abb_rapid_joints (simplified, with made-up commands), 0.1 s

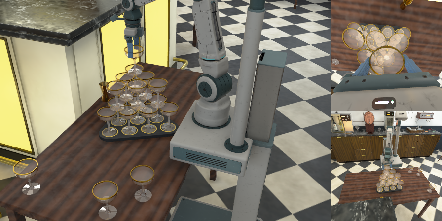R joints 24 9 9 107 -1 64 -25, 471 -122 362, 1 0 -100, 16 -99 0, 87. Torso joints 595. Base. Camera -194 1251 1015, 29 -79 -54, -94 -35 1
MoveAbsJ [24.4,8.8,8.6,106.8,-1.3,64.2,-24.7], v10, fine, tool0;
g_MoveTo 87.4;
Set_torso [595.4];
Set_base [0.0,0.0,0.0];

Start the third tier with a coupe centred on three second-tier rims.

MoveAbsJ [24.3,8.9,8.7,107.2,-1.3,63.7,-24.5], v40, fine, tool0;
g_MoveTo 83.1;
